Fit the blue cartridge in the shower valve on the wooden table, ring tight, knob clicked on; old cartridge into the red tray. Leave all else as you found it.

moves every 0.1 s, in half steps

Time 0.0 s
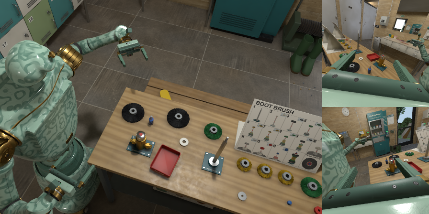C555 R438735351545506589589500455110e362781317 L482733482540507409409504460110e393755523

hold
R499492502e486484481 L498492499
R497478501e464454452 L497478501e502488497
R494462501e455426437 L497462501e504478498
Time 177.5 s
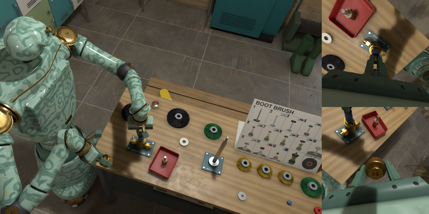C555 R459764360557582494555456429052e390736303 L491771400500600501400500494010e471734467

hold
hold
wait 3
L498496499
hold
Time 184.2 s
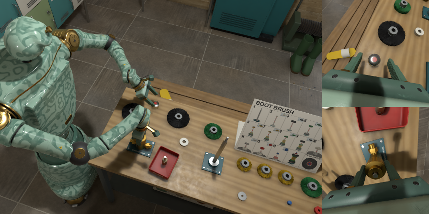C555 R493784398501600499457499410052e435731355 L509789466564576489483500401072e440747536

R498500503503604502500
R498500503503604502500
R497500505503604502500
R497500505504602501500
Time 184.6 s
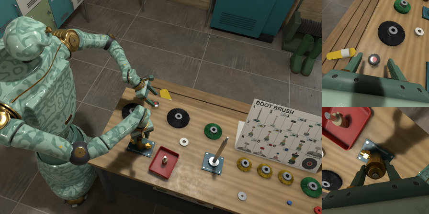C555 R493784398500600498410499457052e435729355 L509789465564576489483500401072e440747535

R498500506504602501500
R498500506503604502500
R498500506503604502500
R498500506503604502500
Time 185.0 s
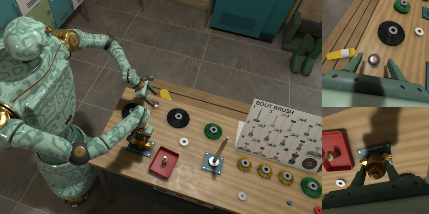C555 R493784398500600499409501541052e436727354 L509789465564576489483500401072e440747535

R501500506503604502500
R501500506503604502500 L500500500
R501500506503604502500
R501502506503604502500
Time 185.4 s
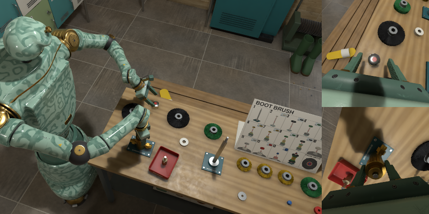C555 R492784398500600498463502593052e437725354 L509789465564576489483500401072e440747535

R501502506503604502500
R501502506504604501500
R502502504504604501500
R501502503504604501500
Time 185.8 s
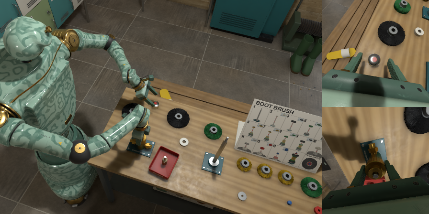C555 R492784399500600498539502592052e437723353 L509789466564576489483500401072e440747535

R501502503504604501500
R501502503504604501500
R501502503504598501500
R499502502504560501500
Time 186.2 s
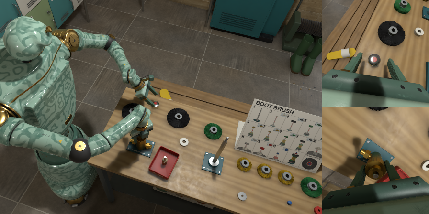C555 R493784399500600499590501544052e438720353 L509789466564576489483500401072e440747535

R499502502503522499500
hold
hold
R499502502501500498512
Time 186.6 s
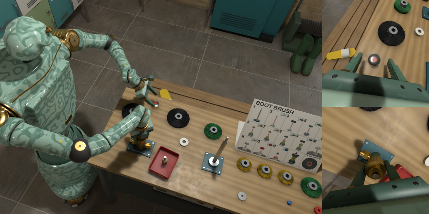C555 R493784399500600499592501540052e438720353 L509789466564576489483500401072e440747535

hold
hold
hold
R498498499500492500500
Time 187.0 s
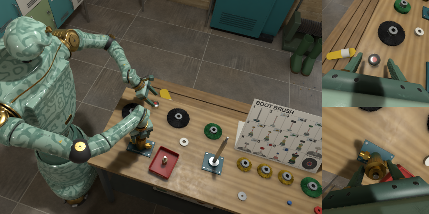C555 R493785399500600500591500540064e438720353 L509789465564576489483500401072e440747535

R500498500500454500500
R500500500501416498500
R500500500501398498500
R499498497499392497500
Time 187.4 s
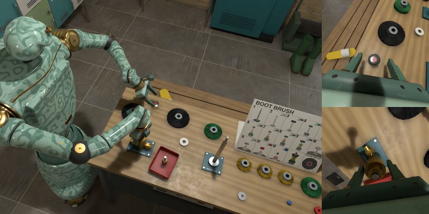C555 R493785399500600500552500586064e437722353 L509789465564576489483500401072e440747535

R500498500499392497500
R500500500499392497500
R500498500498394499500
R500498500498394499500
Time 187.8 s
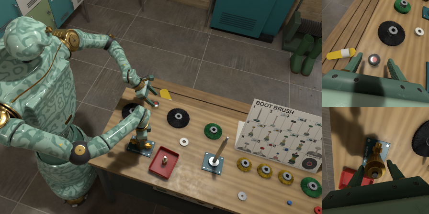C555 R493785399500600500474500597064e437725353 L509789466564576489483500401072e440747535

R500498500499394497500
R500498500499394497500
R498498499499394497500
R498500499499392497500
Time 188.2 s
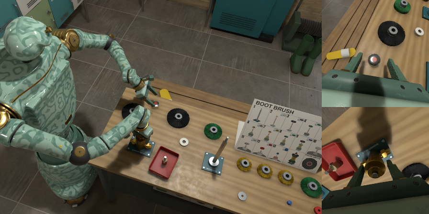C555 R493785399500600500413500549064e436728354 L509789466564576489483500401072e440747535

R500500500499392497500
R500498500498392499500
R500498500498392499500
R500498500499394497500
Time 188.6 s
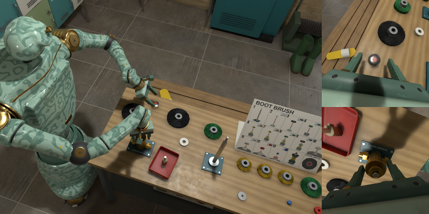C555 R493785399499600500404499471064e435730355 L509789466564576489483500401072e440747535

R500498500499394497500
R500498500499394497500
R497498501499394497500
R497498501499392497500
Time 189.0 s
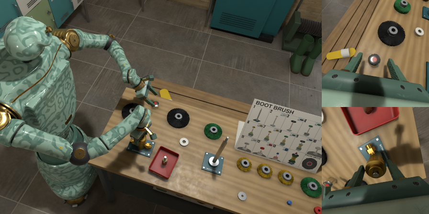C555 R493784399500600500454500411064e435731356 L509789466564576489483500401072e440747535

R500500500499394497500
R500500500499394497500
R500498500499392497500
R500498500499392497500
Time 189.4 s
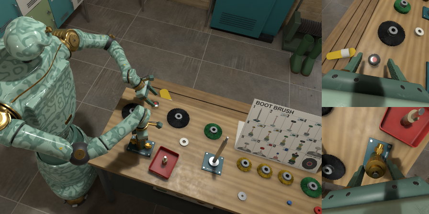C555 R493784399500600500522500402064e434733356 L509789466564576489483500401072e440747535

R500498500499394497500
R498498499499402497500
R498498499498438499500
R498500499498476499500
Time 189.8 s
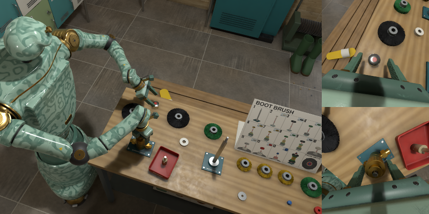C555 R493784399500600500578500438064e434734357 L509789465564576489483500401072e440747535

R500500500500496500500
hold
hold
R499498502500500500460
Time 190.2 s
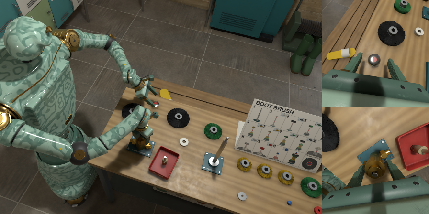C555 R493784399500600500579500438061e434734357 L509789466564576489483500401072e440747535

R500498500500500500460
R501498498500502500460
R501498498500502500490
R501498498500508500490
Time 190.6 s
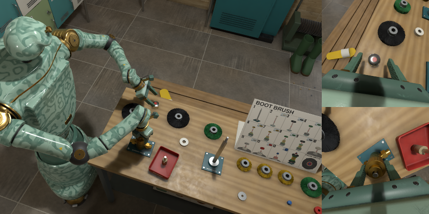C555 R493784399500600500578500437052e434734357 L509789466564576489483500401072e440747535

R498498499500544500490
R498498499500584500500
R498500499502604501500
R498500499501606503500e503486495
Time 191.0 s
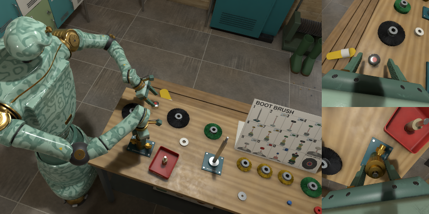C555 R493784399501600499528499404052e434733356 L509789466564576489483500401072e440747535

R497500501502606504500
R497500501503608502500
R499500502503608502500
R498500503503606502500
